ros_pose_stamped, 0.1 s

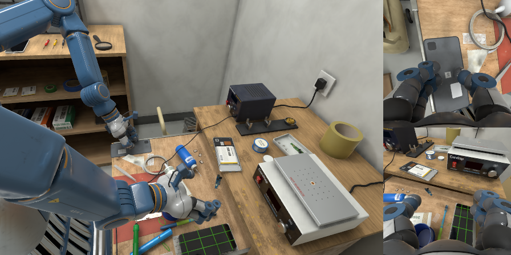R 587 -194 179, 88 22 -42, 25 -97 0, 85, tips 0 -55 116, 15 53 117, -16 53 117. L 431 162 31, 43 -25 -87, -12 -97 22, 18, tips 0 21 116, 15 -20 117, -12 -19 117. Camera 450 -478 660, 25 71 -66, 96 -26 8
right_pose: {position: {x: 0.5873, y: -0.1944, z: 0.1788}, orientation: {x: -0.837, y: -0.105, z: -0.533, w: 0.065}}
right_gripper: {position: 0.0854}
right_thumb: {thumb_x: 0.0000, thumb_y: -0.0548, thumb_z: 0.1158}
right_index: {index_x: 0.0153, index_y: 0.0531, index_z: 0.1171}
right_middle: {middle_x: -0.0155, middle_y: 0.0534, middle_z: 0.1173}
left_pose: {position: {x: 0.4310, y: 0.1621, z: 0.0314}, orientation: {x: 0.965, y: -0.034, z: 0.229, w: 0.122}}
left_gripper: {position: 0.0179}
left_thumb: {thumb_x: 0.0000, thumb_y: 0.0211, thumb_z: 0.1158}
left_index: {index_x: 0.0152, index_y: -0.0199, index_z: 0.1175}
left_middle: {middle_x: -0.0123, middle_y: -0.0189, middle_z: 0.1171}

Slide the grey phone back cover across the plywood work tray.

right_pose: {position: {x: 0.5874, y: -0.1941, z: 0.1787}, orientation: {x: -0.837, y: -0.105, z: -0.533, w: 0.065}}
right_gripper: {position: 0.0856}
right_thumb: {thumb_x: 0.0000, thumb_y: -0.0549, thumb_z: 0.1157}
right_index: {index_x: 0.0153, index_y: 0.0533, index_z: 0.1171}
right_middle: {middle_x: -0.0154, middle_y: 0.0534, middle_z: 0.1173}
left_pose: {position: {x: 0.3961, y: 0.1617, z: 0.0291}, orientation: {x: 0.965, y: -0.033, z: 0.226, w: 0.124}}
left_gripper: {position: 0.0214}
left_thumb: {thumb_x: 0.0000, thumb_y: 0.0208, thumb_z: 0.1153}
left_index: {index_x: 0.0152, index_y: -0.0199, index_z: 0.1170}
left_middle: {middle_x: -0.0213, middle_y: -0.0249, middle_z: 0.1191}
